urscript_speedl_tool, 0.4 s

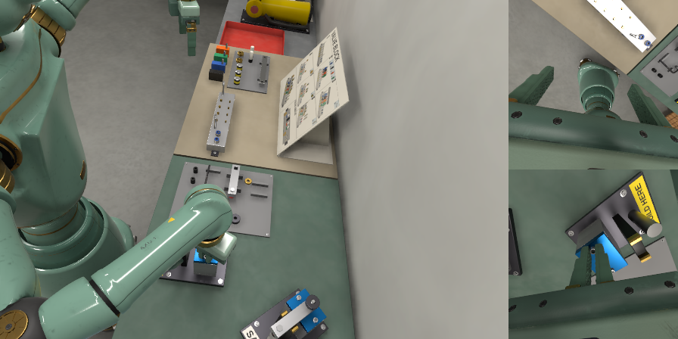R -16 685 312, 0 100 7, -88 -3 47, 8. L -127 507 883, 0 100 0, 33 0 -94, 110. Base. Camera 1653, 10 76 64, 99 -13 0

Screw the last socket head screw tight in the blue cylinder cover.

speedl(in_tool([0.001, 0.001, 0.000, 0.00, 0.01, 0.11]), a=5) # right
rq_move(255) # right
speedl(in_tool([0.000, 0.000, 0.000, 0.00, 0.00, 0.00]), a=5) # left
rq_move(0) # left
set_base([0.000, 0.000, 0.000])
